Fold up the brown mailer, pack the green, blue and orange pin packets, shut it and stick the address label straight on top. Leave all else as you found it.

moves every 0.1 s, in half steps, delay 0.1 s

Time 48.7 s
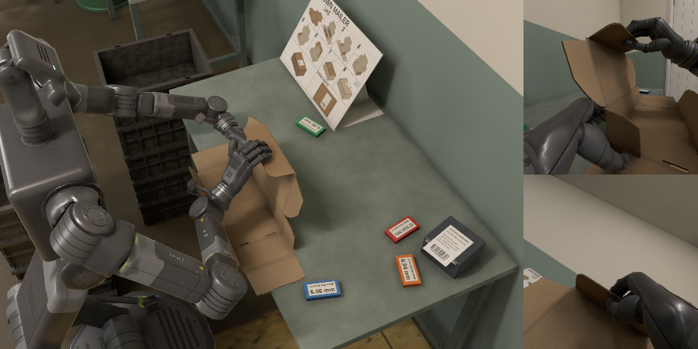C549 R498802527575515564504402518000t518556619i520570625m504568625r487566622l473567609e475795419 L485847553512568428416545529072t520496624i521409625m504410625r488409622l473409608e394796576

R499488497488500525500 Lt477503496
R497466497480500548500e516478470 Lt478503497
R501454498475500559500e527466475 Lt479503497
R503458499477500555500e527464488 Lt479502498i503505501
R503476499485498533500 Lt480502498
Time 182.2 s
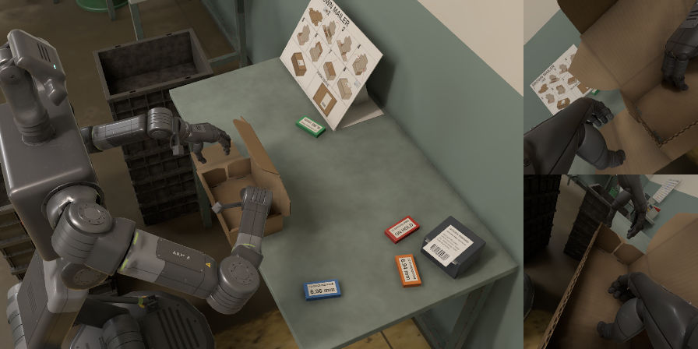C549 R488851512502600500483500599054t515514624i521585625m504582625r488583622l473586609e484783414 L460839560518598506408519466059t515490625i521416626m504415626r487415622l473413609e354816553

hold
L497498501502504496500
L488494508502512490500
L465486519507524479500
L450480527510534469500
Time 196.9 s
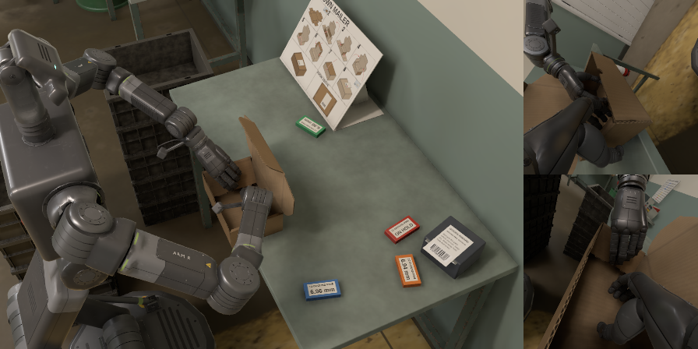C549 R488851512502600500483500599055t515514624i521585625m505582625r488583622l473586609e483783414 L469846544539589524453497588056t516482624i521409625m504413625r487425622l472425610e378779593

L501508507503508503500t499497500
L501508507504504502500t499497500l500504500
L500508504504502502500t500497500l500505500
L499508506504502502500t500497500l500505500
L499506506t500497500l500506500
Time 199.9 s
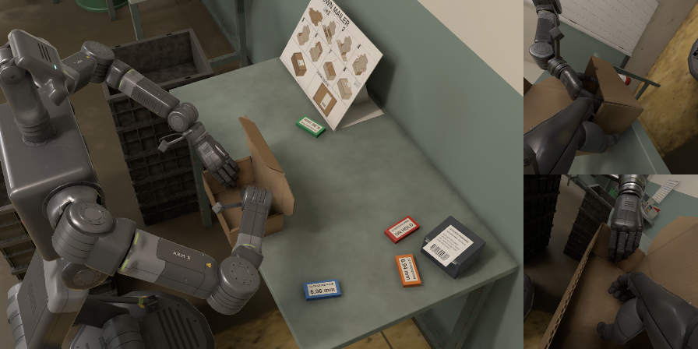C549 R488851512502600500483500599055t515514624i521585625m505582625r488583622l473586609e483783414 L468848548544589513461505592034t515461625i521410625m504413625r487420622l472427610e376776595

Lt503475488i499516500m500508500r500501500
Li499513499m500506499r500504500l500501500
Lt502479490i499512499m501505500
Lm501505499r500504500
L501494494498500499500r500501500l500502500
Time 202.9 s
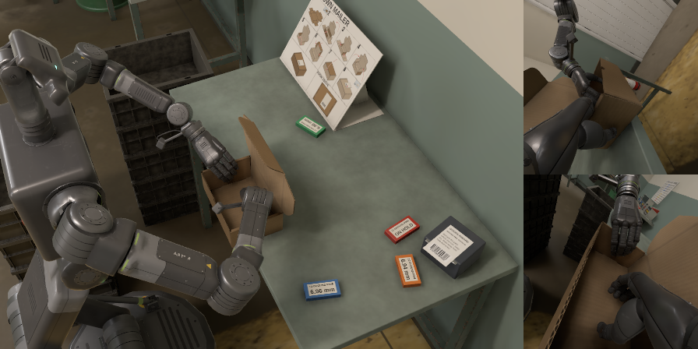C549 R488851512502600501483499599055t515514624i522586625m505582625r488583622l473586609e483783414 L467847550548588503460519590012t516450623i521423625m504422625r488422621l473421609e370777595

L497492505497500497500t500481491i500511499m500508498l501503500
L497492507
L496492505495498497500
L496492505
L496492505t500478490i500513497m500510497l500502500
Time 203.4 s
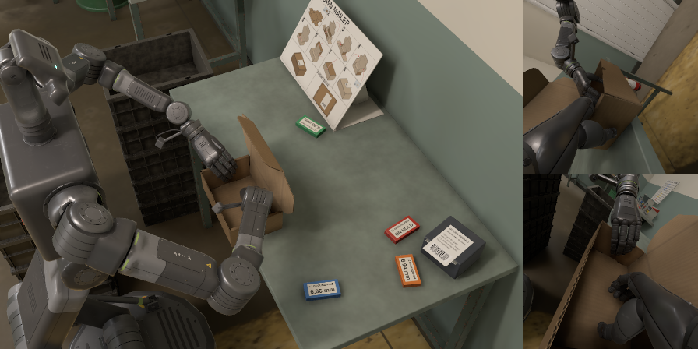C549 R488851512502600501483499599056t515514624i522587625m505583625r488583622l473586609e483783414 L466847551548588501460521589012t516450623i521424625m504423625r488422621l473422609e369777595

L497490505
hold
L499492502497500497500
hold
hold
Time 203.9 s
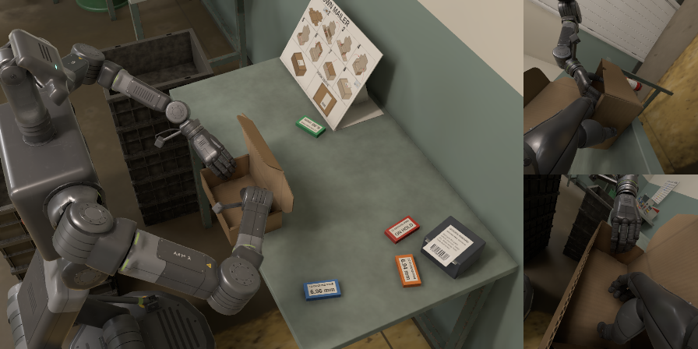C549 R488851512502600501483499599056t515514624i522587625m505583625r488583622l473586609e483783414 L466847552549587501460521589010t516450624i521425625m504424625r488423621l473422609e368777595

L499496497504498502500t500481491i500508499m500507498r500504500l500503500
L500498496510498502500t500485493i500506499m500506498l500502500
L499498493514500504500t499488495i500504500m500505499r500503500
L500502491515500507500t499490496i500503500l500502500e526474510
L500506491516500508500t499491497m500504499e530478507
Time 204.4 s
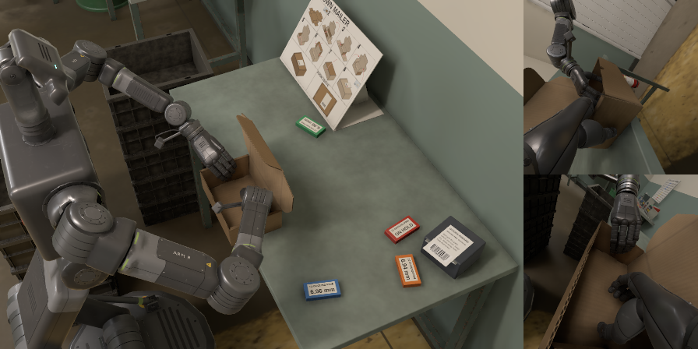C549 R488851512502600500483500599056t515514624i521586625m504583625r488583622l473586609e483783414 L466848552547588507459514590010t516450624i521425625m504424625r488424621l473423609e371775596

R501516489 L500510491516500508500t499493497i500501500m501503499l499501500e528488502
L500514491515500509500t500492497l499501500e521500497
L502516492515500509500t502492497i500502500e520508494
L503512495513500506500l500501500e513508495
hold
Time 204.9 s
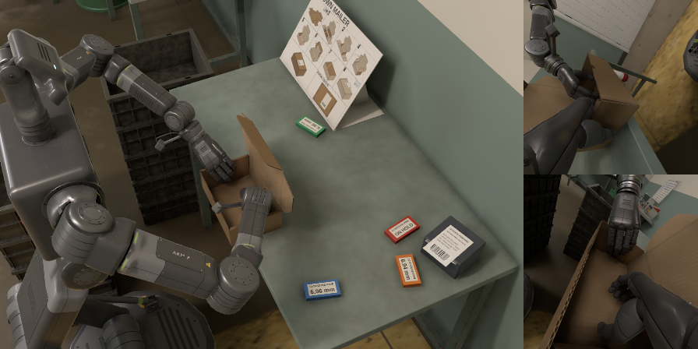C549 R488851512502600500483500599056t515514624i521586625m504583625r488583622l473586609e483783414 L466849551541589519458499591012t513451624i521424625m504425624r488425621l472425609e377772597

hold
hold
L502506496499500502500t505483493i500506499m500504499r500501500l500501500
Lt506474488i499511498m500506499r500503500l500502500
L499504497497500501500t507472486i499512497m500507498
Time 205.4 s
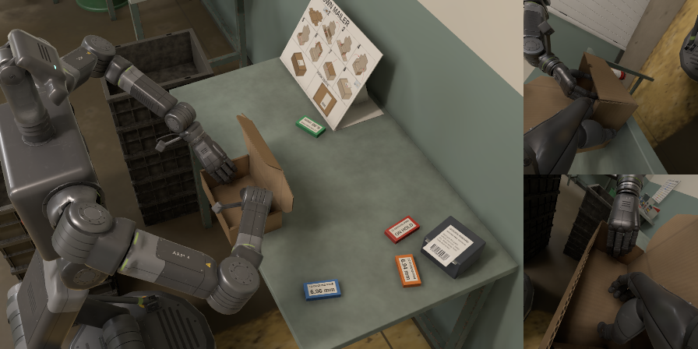C549 R488851512502600500483500599056t515514624i521586625m504583625r488583622l473586609e483783414 L466849551541589522458497591011t514451624i521425625m504425624r488426621l473426609e377772597

hold
L502504496497500501500i500511498r500503500
R500516491 L502502496498500499500t505479489i500509498m500506499r500504499l500501500
hold
L500500496496500498500
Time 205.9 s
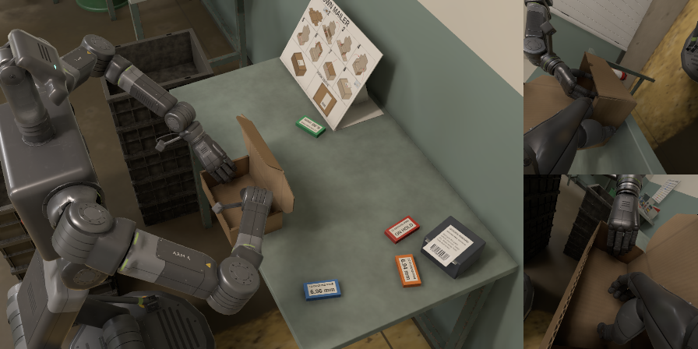C549 R488851512502600500483500599056t514513624i521585625m504582625r488583622l473586609e483783414 L466850551541589520458499591004t515447623i521428624m504427624r488427621l473427609e377772597

L500500496494500499500
L501498498493500497500
L501498498493500497500
L501496498493500497500
L500496500493500497500
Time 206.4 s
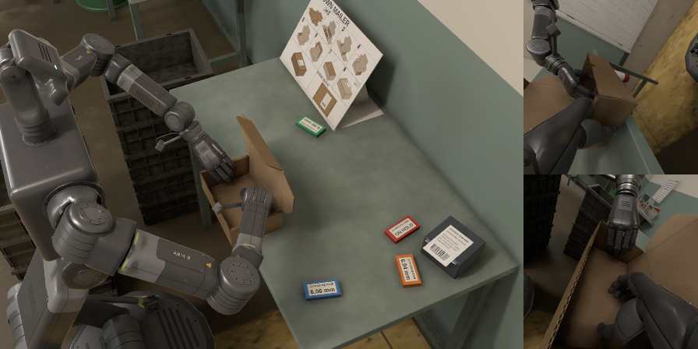C549 R488851512502600500483500599056t514513624i521585625m505582625r488583622l473586609e483783414 L466850551542589516458504591004t515447623i521428624m504428624r488427621l473427609e377771597

L500494500493500497500
L500494500492500494500
L500492500492500494500
L500492500492500494500
L499490502492500494500
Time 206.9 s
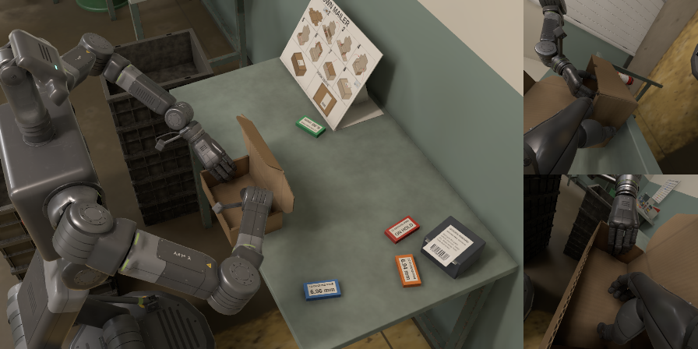C549 R488851512502600500483500599056t515513624i521585625m505582625r488583622l473586609e483783414 L466850551544589511459509591004t515447623i521428624m504428624r488427621l473426609e376771597

L497490501489500495500
L497488501489500495500
L496488498490500493500i500506499
L496488498490500493500
hold
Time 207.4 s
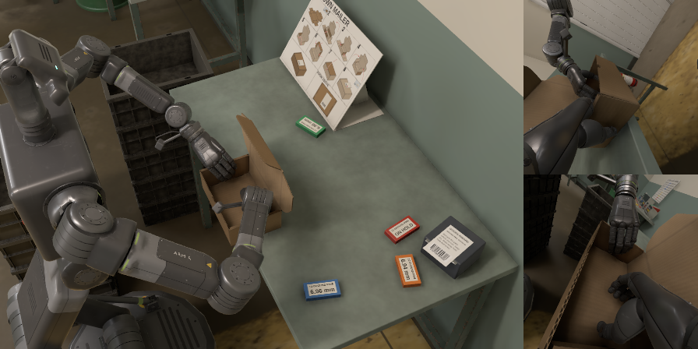C549 R488851512502600500483500599055t516515624i522586625m505582625r488583622l473586609e484783414 L466849552547588507458515590005t516449623i521430624m504428624r488427621l473425609e373772597

L498488499493500497500
L499488497
hold
hold
L498492495504500491500t504478490i499504500m499504499r500503499
L496492494511500485500t503479490i499503500m499503499
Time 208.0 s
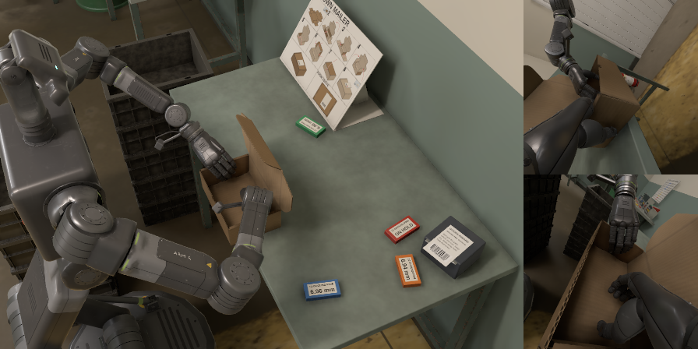C549 R488851512502600500483500599054t516516624i522586625m505582625r488583622l473586609e483783414 L466849552547588506458516589005t516449624i522430624m504429624r488427621l473425609e372773597

L496494494514500484500e492492503
L495494491511500485500t501481491
L496496489511498485500l500503500
L498500490515498483500t500483492i500505499m500505498
L502502492520500481500t499483492
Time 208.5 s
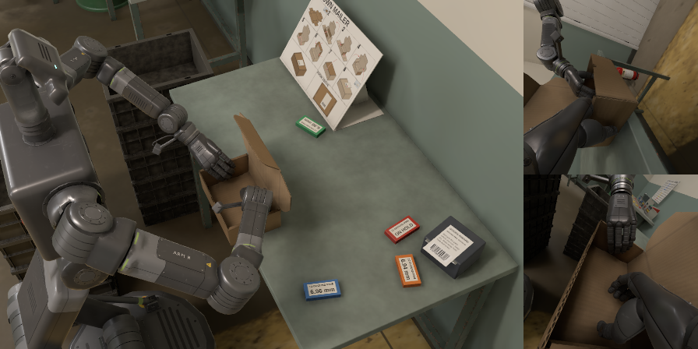C549 R488851512502600501483500599054t516515624i522585625m505582624r488583622l473586609e483783414 L466849553554582517458509590005t518448623i521429625m503427624r488426621l473425609e370774597

L503508493524500481500
R501520487 L507512494529500480500t498483492
R503518488 L506518496525498485500t497481491i500503499m500503499
L505524498t499478489i499506499m501503500r500501500l499501500
L507530499508500493500
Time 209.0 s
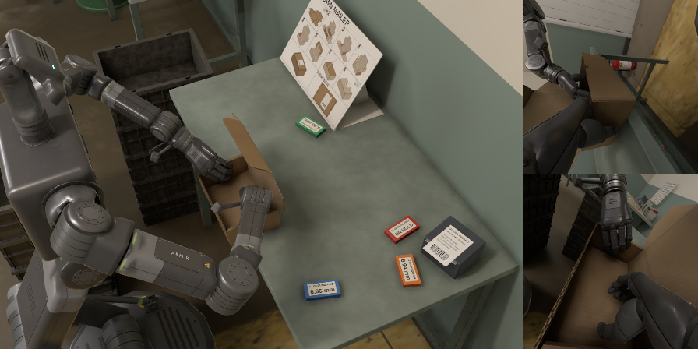C549 R488850512503600502483498599055t515513624i521584625m504581623r488583622l473586609e483783413 L466848552563572530458499591005t520449624i521429624m504429623r488429621l473427609e362785591

R502522490 L509536500508500493500
hold
R502520490 L506538501r500501500l500499500
hold
hold
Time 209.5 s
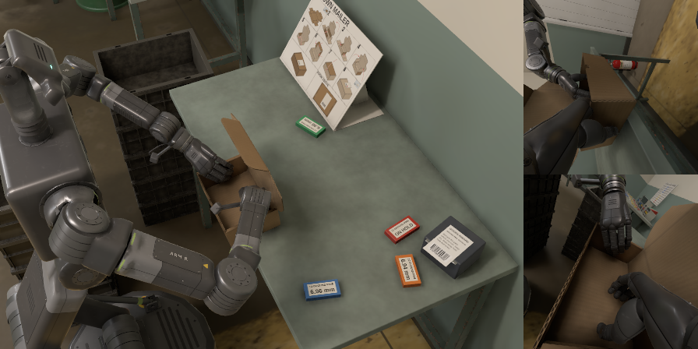C549 R488850512503600503483498599056t515512624i521584625m504581623r488584622l473586609e483783413 L466848552563571530458500591005t519449624i520430624m504429624r488429621l472428609e362784591

Rm500501502 L509528500t499479490i500505499
L509522500t499480491m500502500l500501500
L509514500t499481491i500504499
R502512490492502503500 L510508498
R492470494491514505500 L510500498
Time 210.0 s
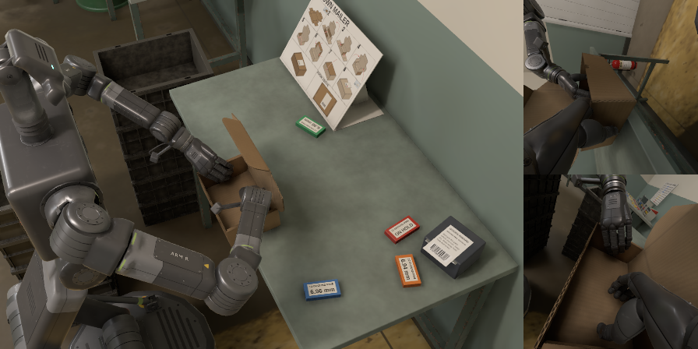C549 R488850512503600502483498599056t515512624i521584625m504581623r488584622l473586609e483783413 L466848552563572530458499591005t519449624i521430624m504429624r488429621l472428609e362784591

R479424497489526506500t500499500m500501502 L509494495t498482492m500502499r500501500l500499500
R479400502494530504500t500499500 Lt498484492
R485404500497524501500 L503496499t499484493m500504499
R488414497498520499500 L516498499t499485493r500502500l500501500
R495420491501522498500 L533498495t499487494m500504499
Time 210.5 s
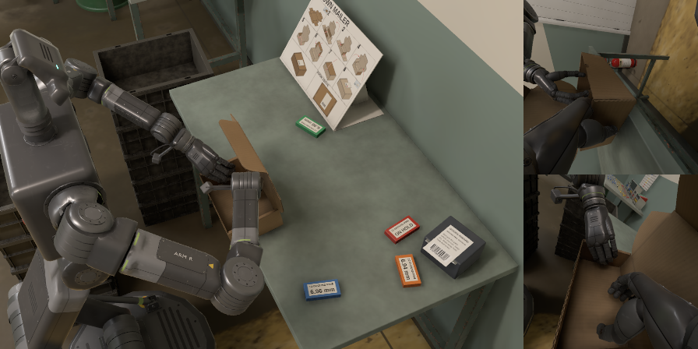C549 R484834511500600497501503600057t515511624i521583625m504583625r488583622l473586609e486778411 L468847552565569532458497591005t519448623i520428625m504428624r487428621l472427609e361786590

R519440465510532498500 L545500494t498491496i500503500m500502500
R548456434518542495500 L546502495t499489495i500504499
R564466415523548493500 L549502494t499486494i500505499m500503499
R565470413524548491500e466492394 L549504494503500499500t500484493i500506499m500504499
R564470415525550489500e460492402 L546506497r500503499
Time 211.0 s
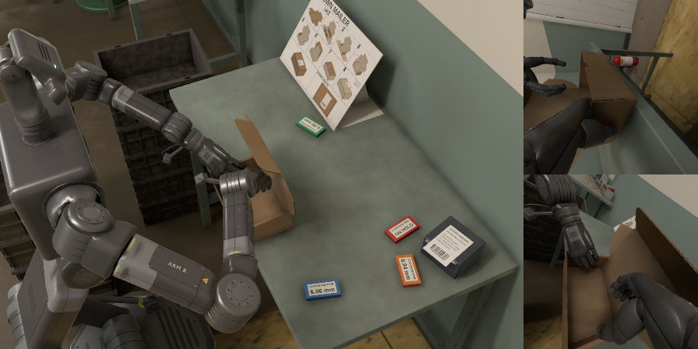C549 R491819501504600507531492595057t515511624i521583625m504583625r488583622l473586609e484775396 L477846551565569532458497591005t518448623i521428625m504427625r487428621l472428609e370788589

R558470423524546491500e458494414 L543506498
R535482452516530494500e473496448 L529506500503500497500
R515494483e491498482
Re498500499
Lt500485493
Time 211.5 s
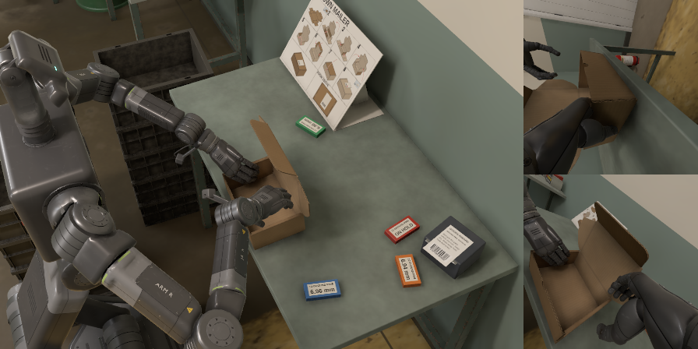C549 R503814486514597521557475578057t515511624i521583625m504583625r488583622l473586609e476773378 L485846549565569532459497591005t519448623i521428625m504427625r487428621l472428609e379788588

hold
Rt500497500i500502500m500503500r500503500l500502500 Lt500492497i500503499m500502499r500501500
Lt499500500i500501500m500501500r500500501
R500498500m500502500 L500504504t500501500i500499500m500499500r500499500l500499500
L500502504t499501500i500498500m500498500r500498500l500498500
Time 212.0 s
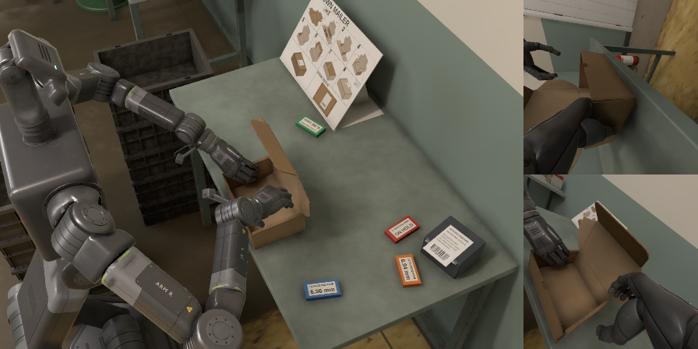C549 R503814486514597520557475579061t515509624i521585625m504585625r488586622l472588609e476773379 L486846549565569532459497591007t519449624i521427625m504427625r487427622l473428609e379788588

L498502504t500502500i500497500m500497500r500497499l500497500
L497502501t500503499i500497500m500497500r500497500l500496500
L492478498t498514500i500492500m500492500r500492500l500493500
L482436496t497526500i500486500m500487500r500487500l500487500
L476400495t497533501i500483500m500483500r500484500l500484499
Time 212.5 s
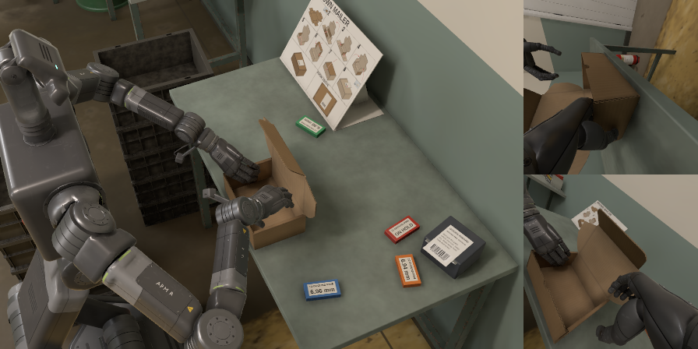C549 R503814486514597520557475579062t515509624i521585625m504586625r488586622l473588609e476773379 L485840550565568532459496591028t517461624i521418625m504418625r487418621l473419609e377787589

L475392493t498530501i500486501m500484500r500484500l500485497
L481412493i500491500m500491500r500491500l500493498
L488454497t499510500i500497500m500497500r500497500l500499500
Li500501500m500502500r500502500l500501500
Li500503500m500504500r500504500l500502501
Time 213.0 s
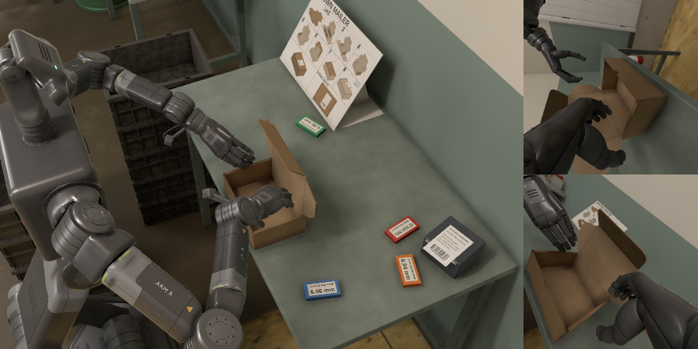C549 R503814486514597520557475579062t515509624i521585625m504586625r488586622l473588609e476773379 L481824548566568533459496591072t515491625i521404625m504404625r487404622l473407608e374781593

L500500500i500504500m500505500r500504500l500503501
Li500504500m500505500r500504500l500504501
Li500504500m500504500r500504500
R496498498 L498498499i500504500m500504500r500505500
R495496496 Li500505500m500504500r500504500
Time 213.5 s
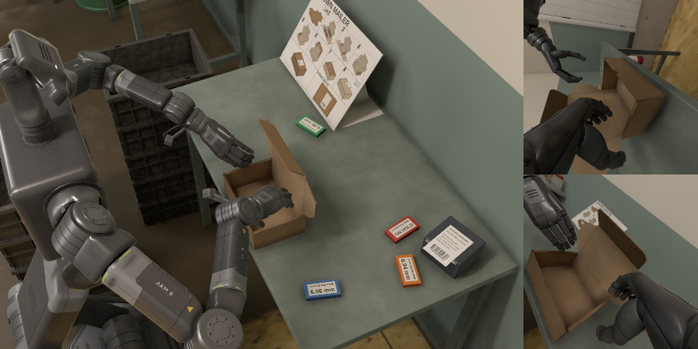C549 R503814486514597520557475579062t515509624i521585625m504586625r488586622l473588609e476773379 L481824549566568533459496591067t515492624i521409625m504410625r487410622l473412609e374781593

L496498498i500504500
R496498498 Li500503500m500502500
Lr500501500
hold
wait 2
L500496500
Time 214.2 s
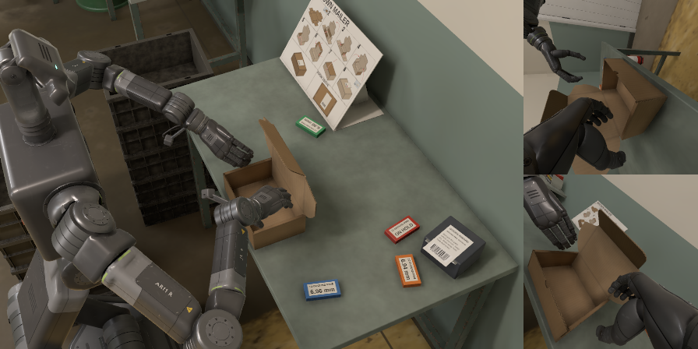C549 R502814486514597520557475579062t515509624i521585625m504586625r488586622l473588609e476773378 L480824548566568533459496591063t515492624i521414625m504414625r487414622l473412609e373781593

R498496499e504504502 Le502502505
Re504508500 Le502506505
Re506512501 Le501512507
Re506514501 Le502514505
Re506518501 L498496499e501516507
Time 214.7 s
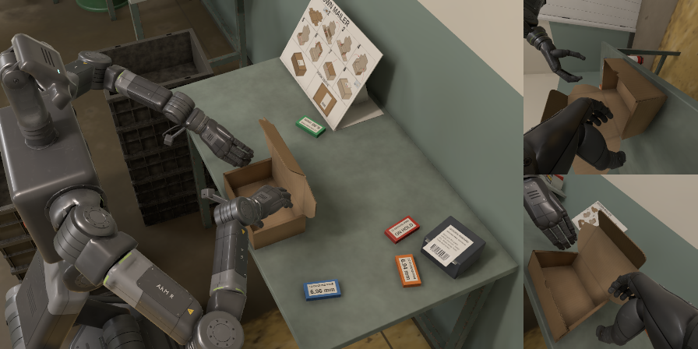C549 R502814486514597520557475579062t515509624i521585625m504586625r488586622l473588609e477774378 L481824548566568533459496591063t515492624i521414625m504414625r487414622l473412609e374782594

R500496500e508518502 Le503518508
Re510520502 Le503522508
R500496500e512522503 Le505524509
Re512524503 Le507526510
Re514526502 Le508526510
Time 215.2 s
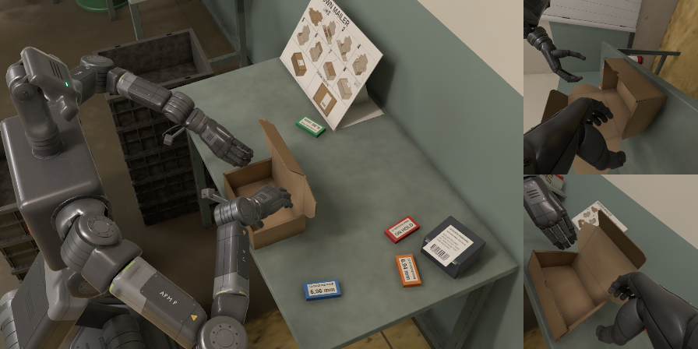C549 R502813486514597520557475579062t515509624i521585625m504586625r488586622l473588609e479779378 L480823548566568533459496591063t515492624i521414625m504414625r487414622l473412609e375787596

Re514528504 Le508528510
Re514528504 Le508528510
Re515528505 Le508528510
Re515528505 Le510528511
Re517528506 Le512530512
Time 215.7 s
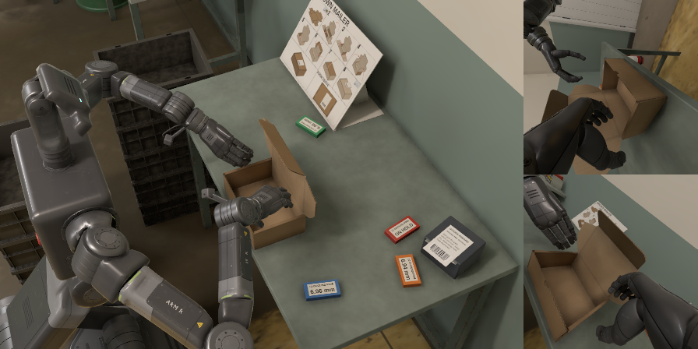C549 R502813486514597520557475579062t515509624i521585625m504586625r488586622l473588609e482786379 L480823548566568533459496591063t515492624i521414625m504414625r487414622l473412609e377794598

Re518530508 Le513530510
Re518530508 Le513530510
Re518528508 Le513530510
Re520528509 Le515530511
Re521528512 Le516530512
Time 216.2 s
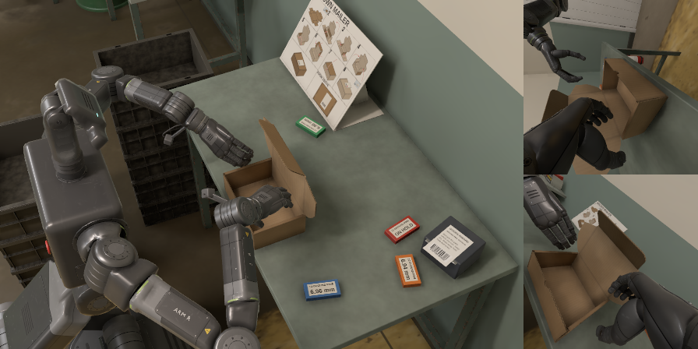C549 R503813486514597520557475579062t515509624i521585625m504586625r488586622l473588609e487795381 L480823548566568533459496591063t515492624i521414625m504414625r487414622l473412609e381803601

R498500499e521530512 Le517530510
Re521528512 Le517530510
Re519522511 L498500499e515526509
Re515516509 Le512520508
R498498499
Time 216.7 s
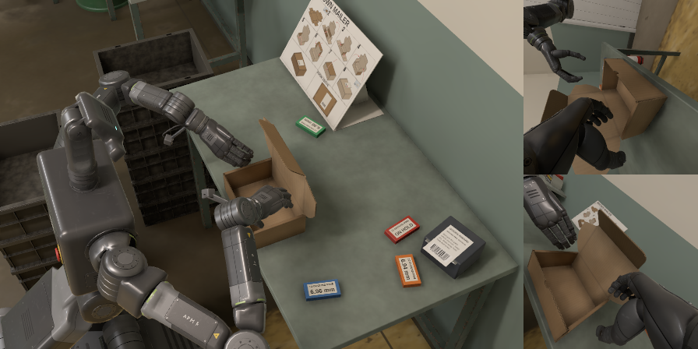C549 R503814486514597520557475579062t515509624i521585625m504586625r488586622l473588609e492801383 L480824548566568533459496591063t515492624i521414625m504414625r487414622l473412609e384809604

Re506510505 L498500499e507510503
R498502499 Le505510503
hold
R500498500
hold
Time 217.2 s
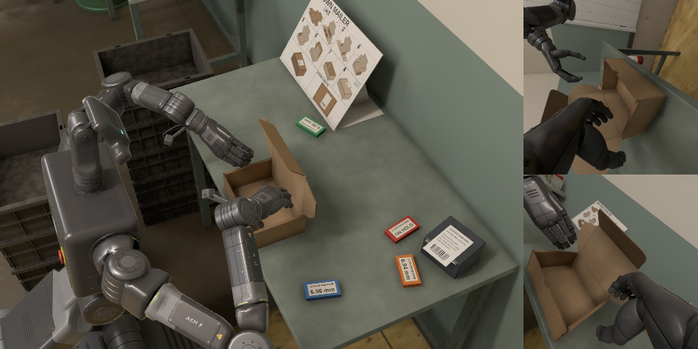C549 R503814486514597520557475579062t515509624i521585625m504586625r488586622l473588609e493803384 L481824549566568533459496591063t515492624i521414625m504414625r487414622l473412609e386811604

L498500499
hold
hold
L485478546484480501500
L470456592469458501500
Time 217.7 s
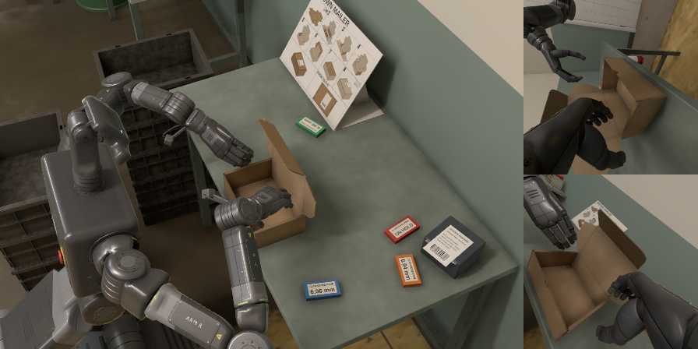C549 R503814486514597520557475579062t515509624i521585625m504586625r488586622l473588609e493803384 L480824549565569533458497591063t515492624i521414625m504414625r487414622l473412609e386811604

L461444621460446501500
L461444621460446501500
L463444622462446502500
L468448615462448502500
L493464600462446502500
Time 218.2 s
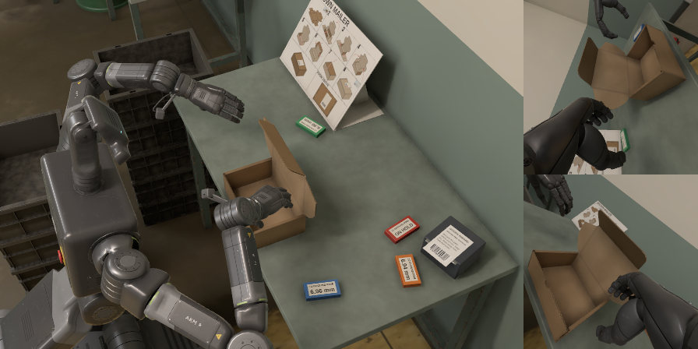C549 R502814486514597520557475579062t515509624i521585625m504586625r488586622l473588609e493803384 L471810579549581533422522559063t515492624i521414625m504414625r487414622l473412609e363800606

L527486581462446502500
L572516553462446502500
L608538533462446502500e622556504
L626550519462448500500
L629550516462446500500
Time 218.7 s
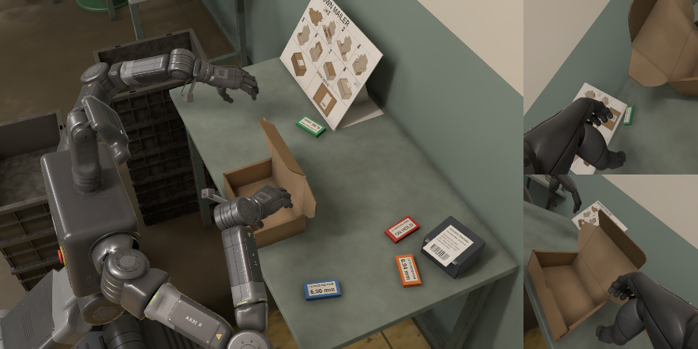C549 R502814486514597520557476579062t515509624i521585625m504586625r488586622l473588609e493803384 L485813595534592521406533507063t515492624i521414625m504414625r487414622l473412609e372804607

L626550514464446501500
L626550514464446501500
L627552517464446501500
L627552517462446500500
R498498499 L622550517464448501500e625496430
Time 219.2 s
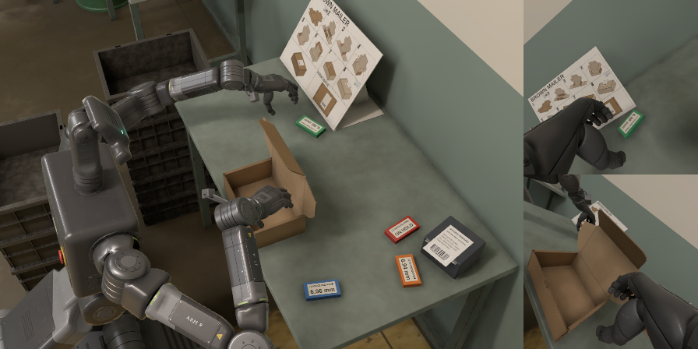C549 R503814486514597520557475579062t515509624i521585625m504586625r488586622l473588609e493803384 L516826600526597502415524453063t515492624i521414625m504414625r487414622l473412609e407815598

L614544515467452500500e617480424
L575528509480468500500
L534512498492484498500
hold
hold
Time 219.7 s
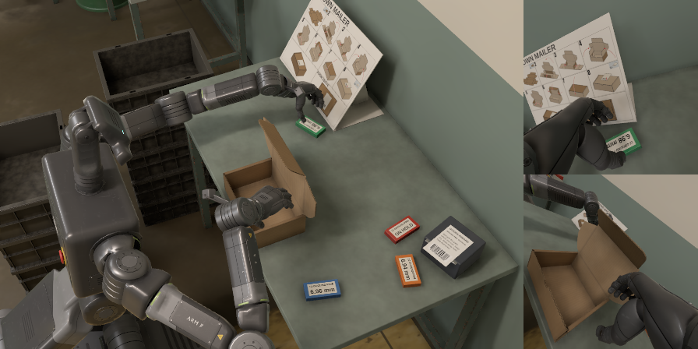C549 R503814486514597520557475579062t515509624i521585625m504586625r488586622l473588609e493803384 L536835602526596490433511427063t515492624i521414625m504414625r487414622l473412609e429812584

hold
L504532502502498501500
L506560505502496501500
L504566506
L501546503
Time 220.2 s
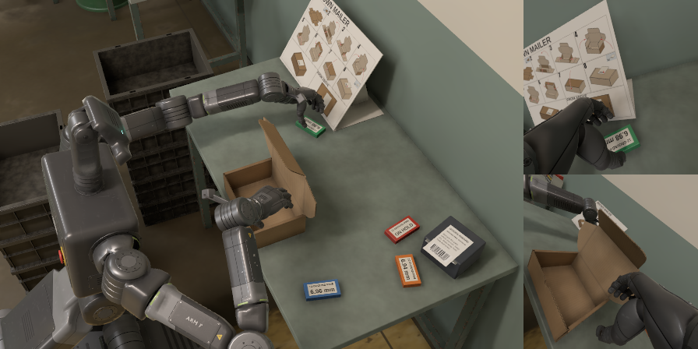C549 R503814486514597520557475579062t515509624i521585625m504586625r488586622l473588609e493803384 L537843603526596491434511426063t515492624i521414625m504414625r487414622l473412609e430815582

L497536501
L496532498
L498520499500498500500
L498506499
hold
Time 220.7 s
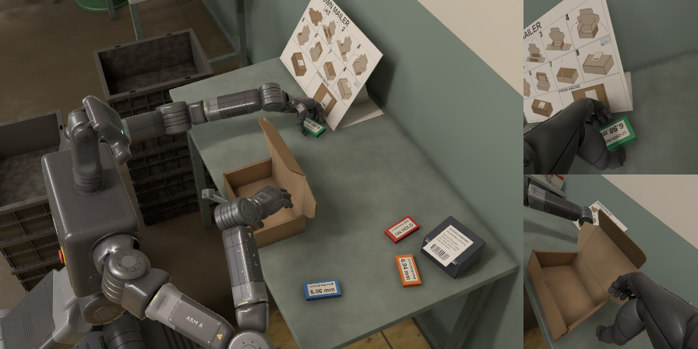C549 R503814486514597520557475579062t515509624i521585625m504586625r488586622l473588609e493803384 L537851603527596492435511425063t515492624i521414625m504414625r487414622l473412609e429819581

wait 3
L497500501
hold
hold
Lt500495500i500505500m500505500r500505500l500506500
hold
Li500505500m500505500r500505500l499505500
Lt500496500i500505500m500505500r500505500l499505500
